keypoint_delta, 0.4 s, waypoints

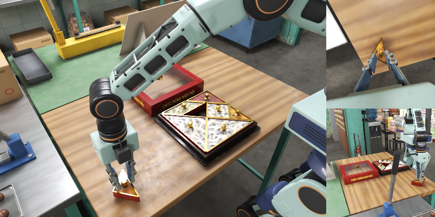R -121 595 412, 1 100 1, 84 -1 54, 30. Camera 656, -1 64 77, 100 2 0

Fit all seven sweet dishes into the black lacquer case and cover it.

R501506501501499501494500496
